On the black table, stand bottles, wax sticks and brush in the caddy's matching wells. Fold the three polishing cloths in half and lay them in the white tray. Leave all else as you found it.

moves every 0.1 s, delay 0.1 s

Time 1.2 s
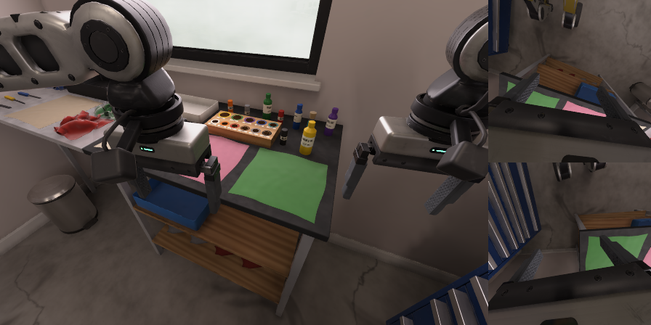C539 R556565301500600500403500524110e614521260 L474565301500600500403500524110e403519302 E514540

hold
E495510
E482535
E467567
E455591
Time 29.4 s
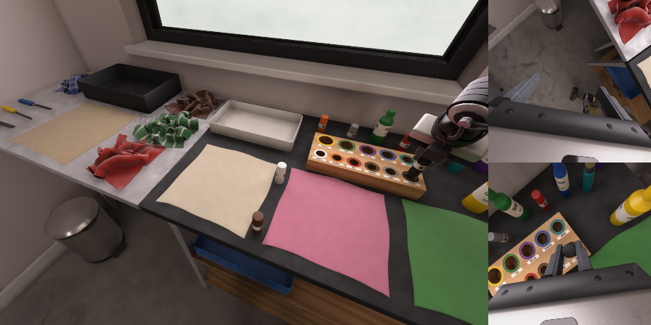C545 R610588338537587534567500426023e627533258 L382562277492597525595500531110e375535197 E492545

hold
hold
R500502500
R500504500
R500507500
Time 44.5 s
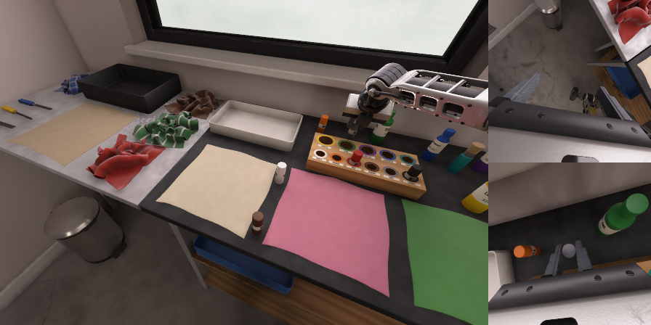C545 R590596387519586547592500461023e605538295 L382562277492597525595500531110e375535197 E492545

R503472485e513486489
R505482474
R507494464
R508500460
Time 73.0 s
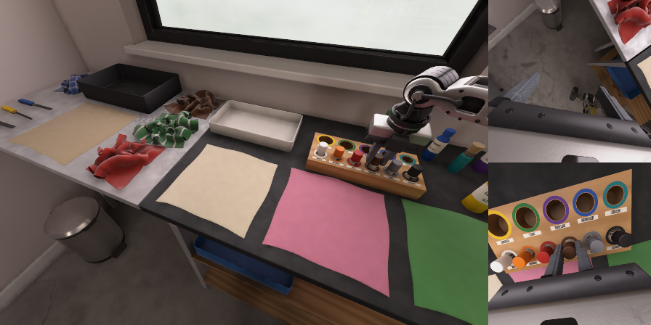C545 R588598346506599513592499462023e620535277 L382562277492597525595500531110e375535197 E492545

R500502500
hold
hold
R500500499500500500508
hold
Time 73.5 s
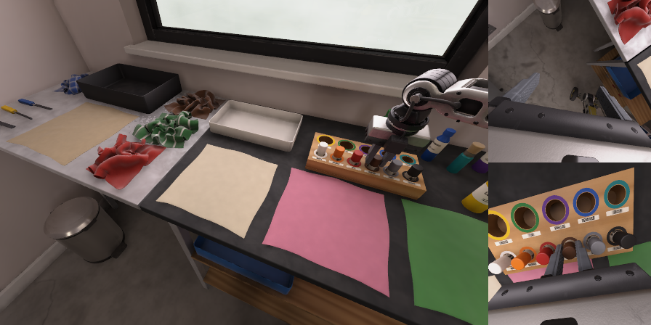C545 R588598346506599513592500462023e620535277 L382562277492597525595500531110e375535197 E492545

R500500500
hold
hold
hold
R500496500500500500508
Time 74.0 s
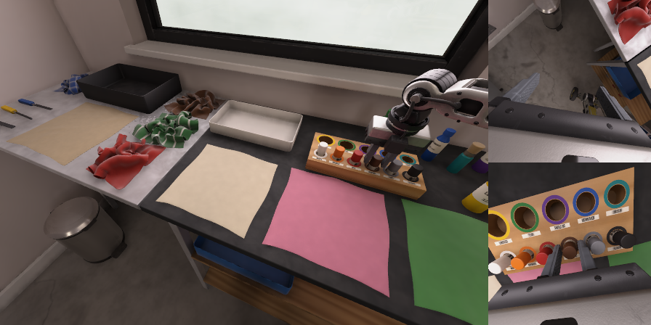C545 R588598346506599513592500461031e620535277 L382562277492597525595500531110e375535197 E492545

R500490500
R500480500
R501472499
R509469496500501500500
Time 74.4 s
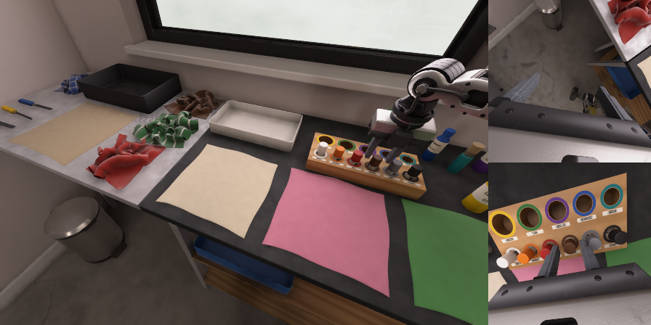C545 R588592346506599513592500462039e620534276 L382562277492597525595500531110e375535197 E492545

R519471492501503500500
R529480487502505500500
R536489484502506499500
R539494483502506498500
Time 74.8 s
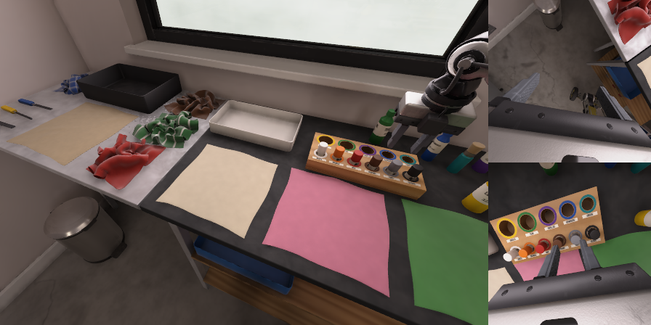C545 R597582342507599515590500457039e623532270 L382562277492597525595500531110e375535197 E492545

R539494483502506498500
R539494482502506499500
R539494482502507499500
R539495483501507499500
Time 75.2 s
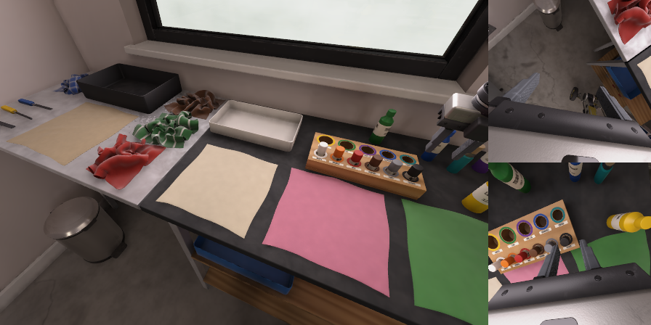C545 R614579334510598517586500448039e627532257 L382562277492597525595500531110e375535197 E492545

R539494483501506498500
R539494483502506498500
R538494482502506499500e502504478
R538496483502507499500e501505481 Le501501500
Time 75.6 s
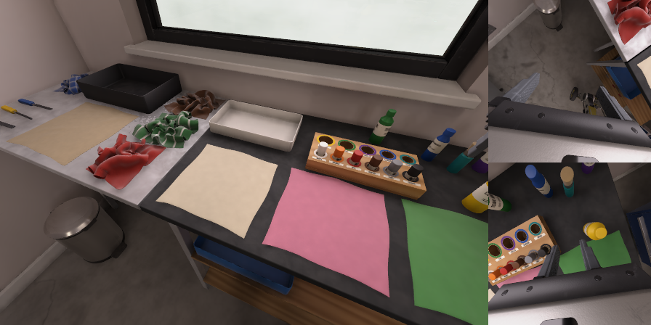C545 R631576327514597519580500440039e629532247 L382562277492597525595500531110e375535197 E492545

R534500485502506498500
R523512490501504499500
R511523495
R504521499
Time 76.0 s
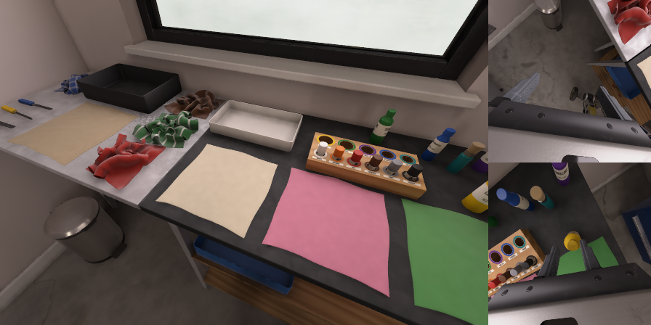C545 R644579321516597519576500435039e629533240 L382562277492597525595500531110e375535197 E492545

R501514500
R500506499
hold
R499500500
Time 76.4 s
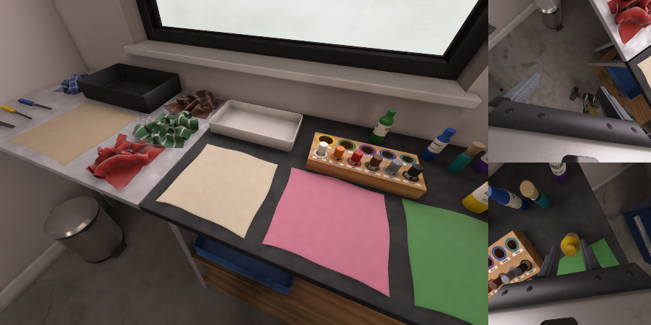C545 R644584321516597519576500435039e629533239 L382562277492597525595500531110e375535197 E492545

hold
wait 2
R500500500500500500495
hold
R500500500500500500495
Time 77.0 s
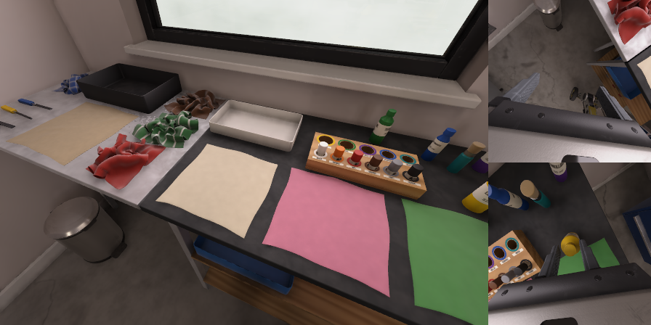C545 R644584321516597519576500435034e629533239 L382562277492597525595500531110e375535197 E492545

hold
R500500500500500500495
hold
R500500500500500500495
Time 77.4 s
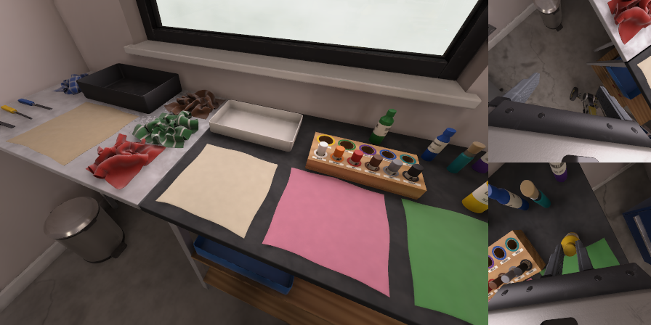C545 R644584321516597519576500435024e629533239 L382562277492597525595500531110e375535197 E492545

hold
R500500500500500500495
hold
R500500500500500500495
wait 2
R500495500501500500504
R500489500
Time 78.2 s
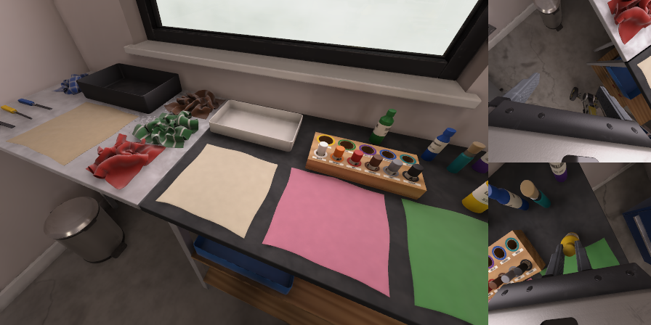C545 R644584321516597519576500435021e629533239 L382562277492597525595500531110e375535197 E492545

R500479500
R499471502500500499500
R494469511500498499500
R488473521500496500500
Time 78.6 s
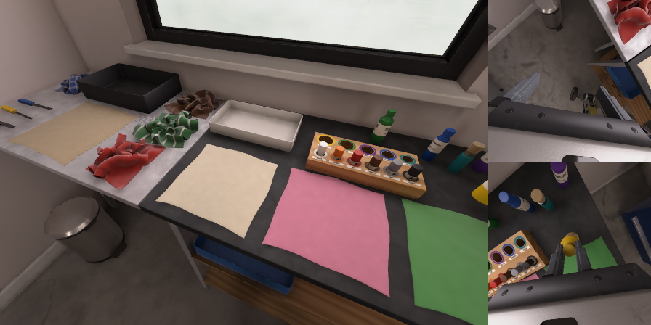C545 R644574322517596520576500435021e629533239 L382562277492597525595500531110e375535197 E492545

R482485531500496500500
R479495536500495500500
R477499537500495499500
R475500536500495499500
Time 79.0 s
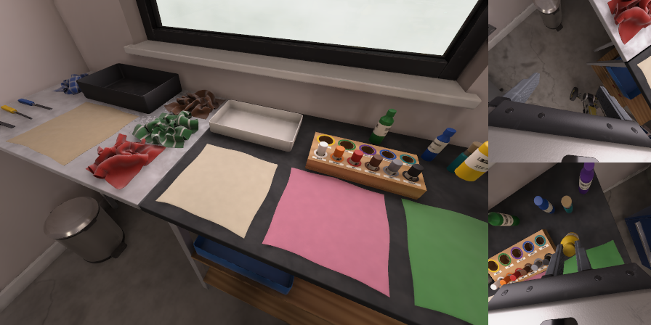C545 R636569335515597521580500441021e629532252 L382562277492597525595500531110e375535197 E492545

R471500534500496500500
R468500531500496500500e491495529 Le499500500
R465499527501494500500
R463499523501493500500
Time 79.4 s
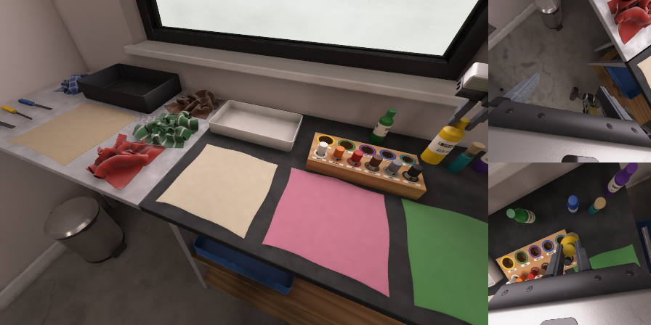C545 R623569349515597522584499446021e625531266 L382563277492597525595500531110e375536197 E492545

R461500520500494500500
R460500518500495500500
R459500517500495500500
R459499517500495500500
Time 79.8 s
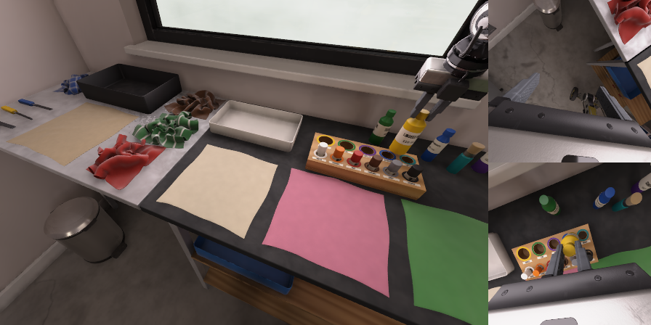C545 R605569358513596523589500454021e620530276 L382563277492597525595500531110e375536197 E492545

R459499517500495500500
R459500517500495501500e483495522
R459500517501495501500
R459499517501495500500
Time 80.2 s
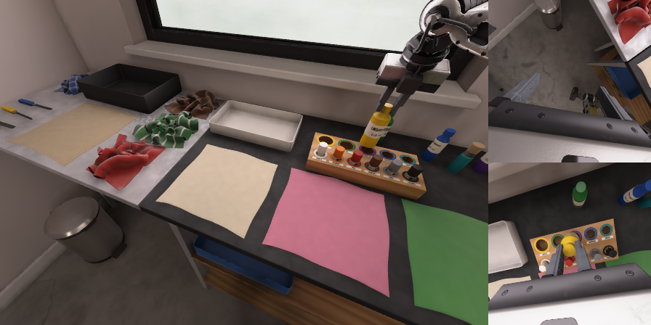C545 R588569365510597524592500461021e613529287 L382562277492597525595500531110e375536197 E492545

R459499517500495500500
R460500516500495500500
R465502514500496500500
R472504512500497500500
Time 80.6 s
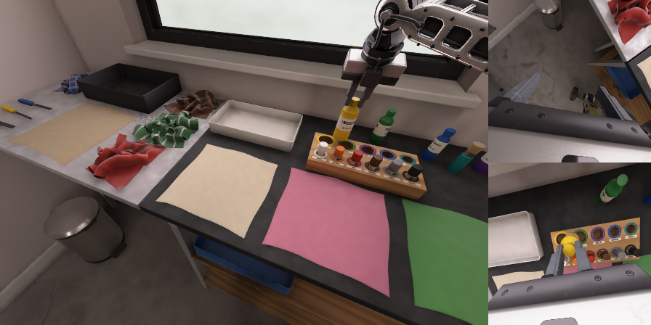C545 R570569372509597525595500467021e603528297 L382562277492597525595500531110e375536197 E492545

R484507507500498500500
R494509502
R500506500
hold
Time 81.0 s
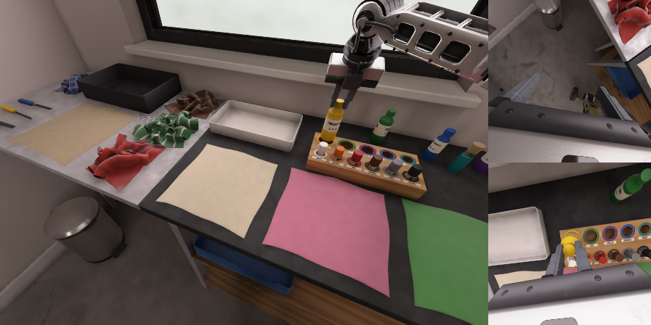C545 R564572375508597525595500470021e597529301 L382562277492597525595500531110e375536197 E492545

hold
R500501500
R500503500
R500506500
R500509500
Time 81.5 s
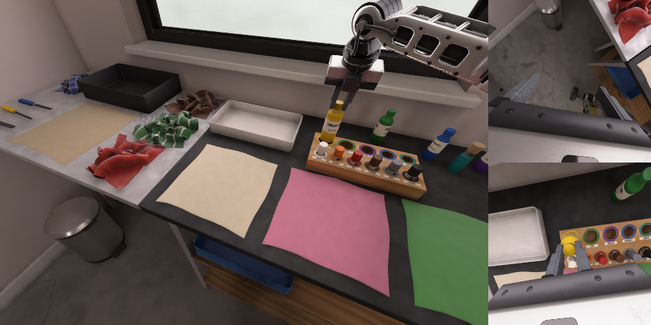C545 R564573375508597525595500470021e598529301 L382562277492597525595500531110e375536197 E492545

R500512499
R500513500
R500513500
R500511500
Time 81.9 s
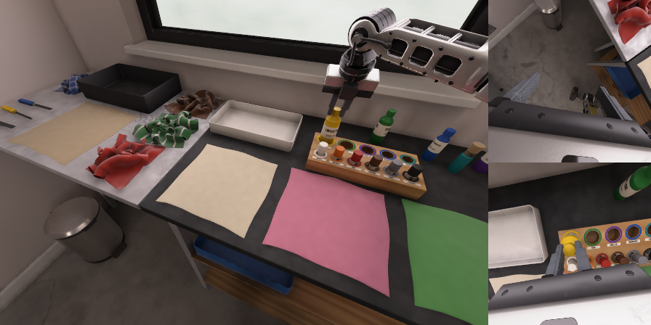C545 R564579375508597525595500470021e598531301 L382562277492597525595500531110e375536197 E492545

R500507500
R500504500
hold
hold
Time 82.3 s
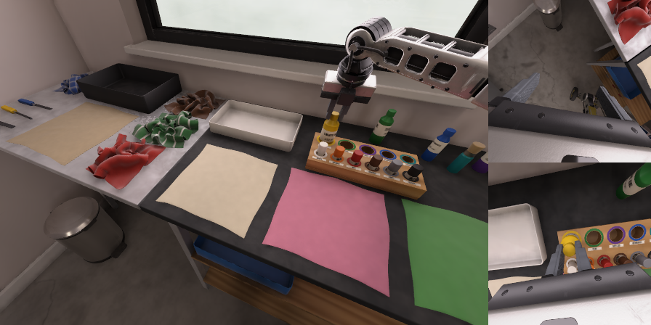C545 R564582375508597525595500470021e598532301 L382562277492597525595500531110e375536197 E492545

hold
R500500499500500500511
hold
R500500500
hold
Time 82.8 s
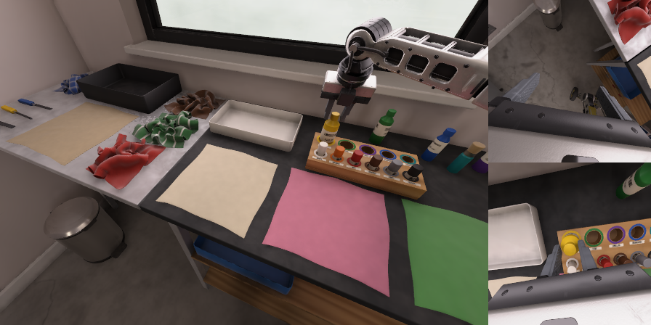C545 R564582375508597525595500470032e598533300 L382562277492597525595500531110e375536197 E492545

hold
hold
R500496500500500500507
R501490500
R503481501
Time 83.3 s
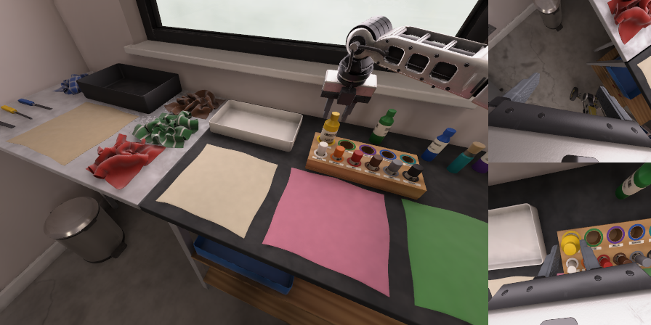C545 R564581375508597525595500470039e598532300 L382562277492597525595500531110e375536197 E492545

R509477502
R522484505502501500500
R536495509504502499500
R542501510504502498500
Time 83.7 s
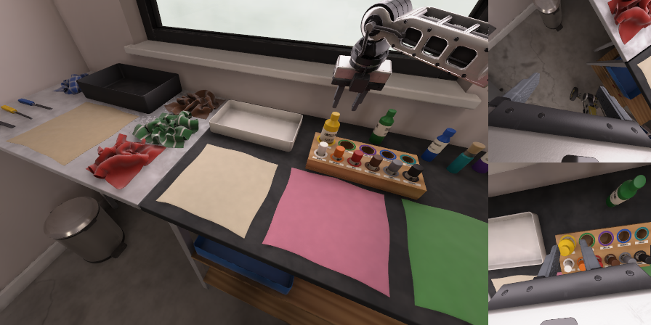C545 R571573377509596527595500469039e600530300 L382562277492597525595500531110e376536197 E492545

R542503510504502498500
R541503511504502498500
R542502510504503499500
R542502510504503499500
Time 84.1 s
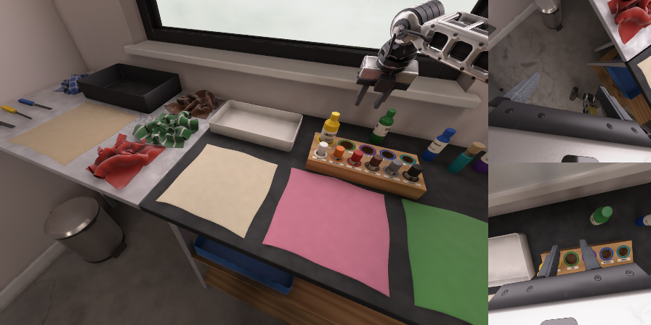C545 R589574381512594532594500466039e604531296 L382562277492597525595500531110e375536197 E492545

R542503510504502498500
R541504510504502498500
R538507510504502499500
R525517507
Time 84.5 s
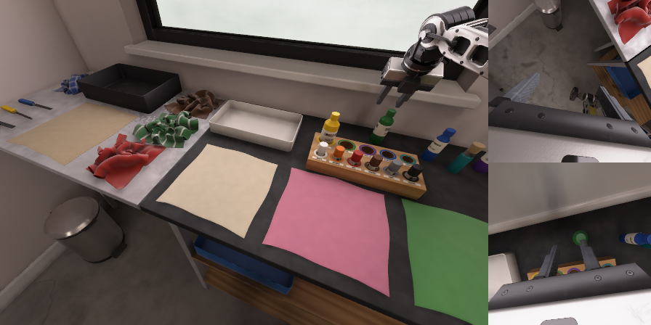C545 R607576386515592537593500462039e606532294 L382562277492597525595500531110e375536197 E492545

R511525503501501499500
R503522501
R501514500
hold
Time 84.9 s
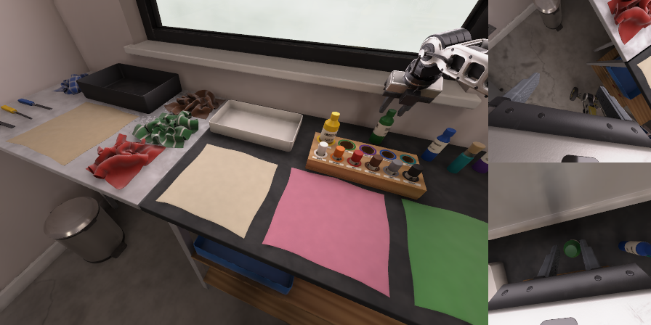C545 R612585387516591538592500461039e606535294 L382562277492597525595500531110e375536197 E492545

R500502500
hold
hold
R499500500500500500495
hold
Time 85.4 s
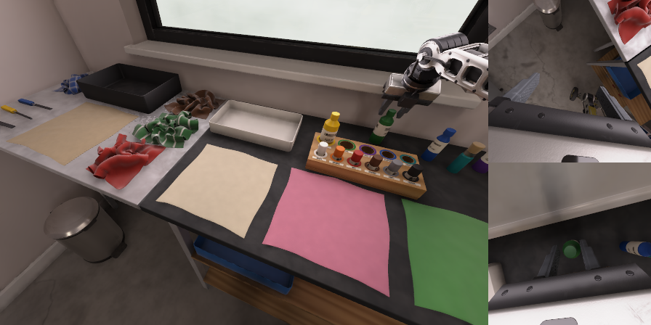C545 R612586387516591538592500461039e606536294 L382562277492597525595500531110e375536197 E492545

R500499500500500500495
hold
R500500500500500500495
hold
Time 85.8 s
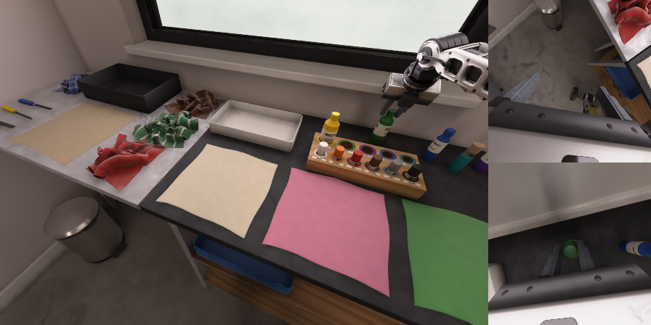C545 R612585387516591538592500461024e606536294 L382562277492597525595500531110e375536197 E492545

R500500500500500500495
hold
R500500500500500500495
hold
R500500500500500500495
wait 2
R500496500e500495501
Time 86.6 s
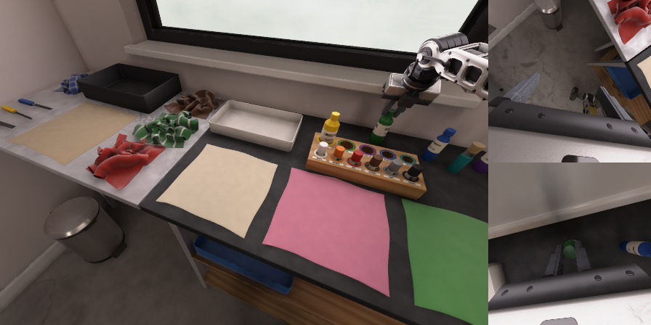C545 R612586387516591538592500461021e606536294 L382562277492597525595500531110e375536197 E492545

R500491500
R500483500
R500477499
R498470499
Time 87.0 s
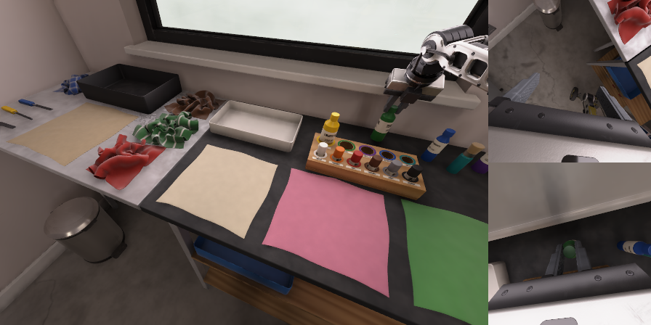C545 R612581387516591538592500461021e606534294 L382563277492597525595500531110e375536197 E492545

R493470496
R483479491
R474491487
R469498485
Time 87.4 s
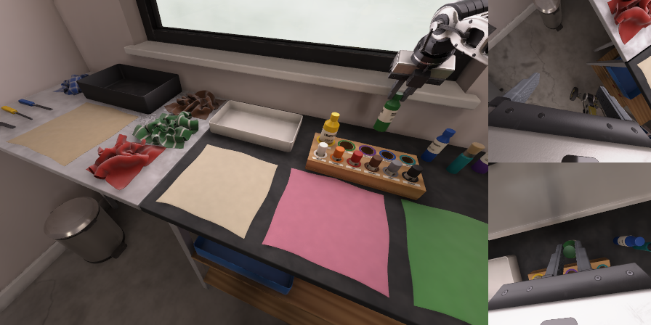C545 R607571384516591538592500461021e607530293 L382563277492597525595500531110e375536197 E492545

R468500484
R468501484
R468500484
R469500484
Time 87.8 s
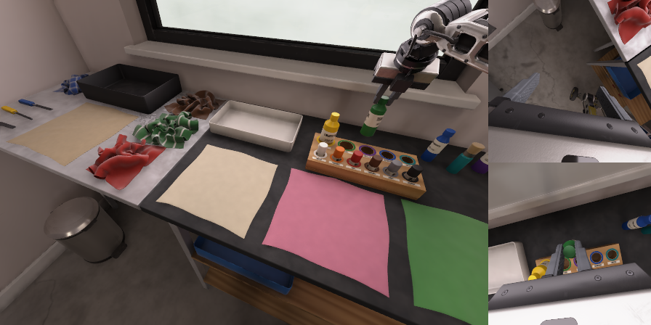C545 R593571377516591538592500461021e610530290 L382563277492597525595500531110e375536197 E492545

R470500484499499501500
R473503486
R478506489e498498502
R488508494
